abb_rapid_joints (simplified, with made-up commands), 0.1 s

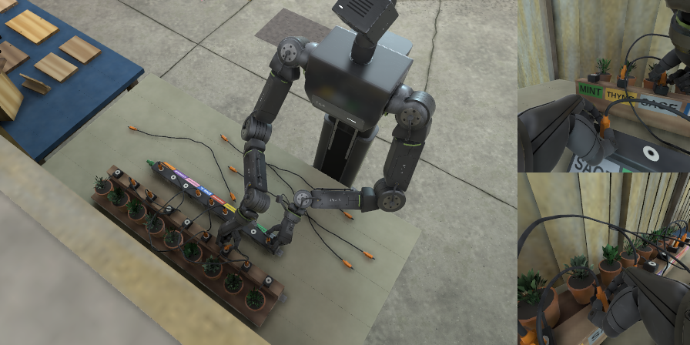R joints 34 8 -42 78 -14 -70 115, 643 -71 106, 51 38 -77, 54 -84 -5, 0, tips 23 30 89, 16 47 90, 6 38 53, -9 36 47, -19 35 43. L joints 21 17 -63 90 -35 -60 133, 526 10 43, 56 -48 -68, -74 -65 -15, 1, tips 20 -30 90, 16 -49 91, 6 -38 53, -9 -37 47, -18 -35 43. Torso joints 824. Base. Camera 908 244 1314, -41 -29 -87, -58 81 0
T_ROB_R: MoveAbsJ [33.6,7.8,-41.9,77.6,-13.7,-70.1,114.5], v10, fine, tool0;
T_ROB_R: g_MoveTo 0.0;
T_ROB_R: Set_thumb [22.6,30.0,89.3];
T_ROB_R: Set_index [15.7,47.1,89.7];
T_ROB_R: Set_middle [5.7,37.8,52.9];
T_ROB_R: Set_ring [-8.7,36.0,47.0];
T_ROB_R: Set_little [-19.0,34.8,42.8];
T_ROB_L: MoveAbsJ [21.1,17.3,-62.7,90.0,-35.0,-60.3,133.4], v10, fine, tool0;
T_ROB_L: g_MoveTo 1.0;
T_ROB_L: Set_thumb [20.5,-29.8,89.5];
T_ROB_L: Set_index [16.1,-49.0,91.0];
T_ROB_L: Set_middle [5.6,-38.0,52.9];
T_ROB_L: Set_ring [-8.8,-36.6,47.1];
T_ROB_L: Set_little [-18.1,-35.1,42.6];
Set_torso [823.6];
Set_base [0.0,0.0,0.0];

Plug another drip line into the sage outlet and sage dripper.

T_ROB_R: MoveAbsJ [34.0,7.7,-42.0,77.6,-13.5,-70.4,114.5], v20, fine, tool0;
T_ROB_R: Set_thumb [18.8,50.7,75.4];
T_ROB_R: Set_index [20.5,27.6,76.0];
T_ROB_R: Set_middle [5.7,37.8,53.0];
T_ROB_R: Set_ring [-9.1,36.4,46.5];
T_ROB_R: Set_little [-18.7,34.8,42.8];
T_ROB_L: MoveAbsJ [20.9,17.1,-62.8,88.5,-35.2,-59.3,134.3], v80, fine, tool0;
T_ROB_L: g_MoveTo 0.0;
T_ROB_L: Set_thumb [18.0,-50.7,74.8];
T_ROB_L: Set_index [19.8,-28.2,75.5];
T_ROB_L: Set_middle [5.7,-38.0,53.0];
T_ROB_L: Set_ring [-8.9,-36.7,46.9];
T_ROB_L: Set_little [-17.8,-35.2,42.9];
Set_torso [822.5];
